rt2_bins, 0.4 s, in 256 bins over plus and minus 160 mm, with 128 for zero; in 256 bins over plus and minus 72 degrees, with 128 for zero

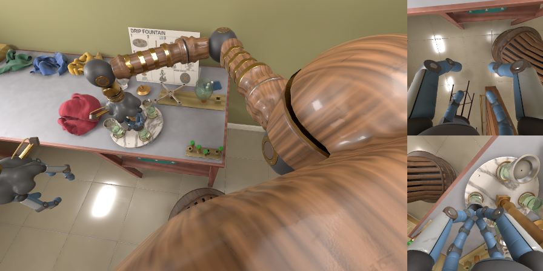R 585 19 1003, 0 0 -100, 76 -65 0, 11, tips 0 -15 178, 15 0 179, 0 15 179, -15 0 178. L 460 360 1049, 0 0 -100, 0 -100 0, 90, tips 0 55 179, 55 0 179, 0 -55 179, -55 0 179. Base. Camera 90 -33 1609, 39 -26 -88, -55 -83 0

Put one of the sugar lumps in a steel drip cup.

0 129 128 119 128 128 128 255 128 128 128 128 128 128 128 128 128 128 128 128 128 128 128 128 128 128 138 128 128 128 128 128 128 128 128 128 128 128 128 128 128 128
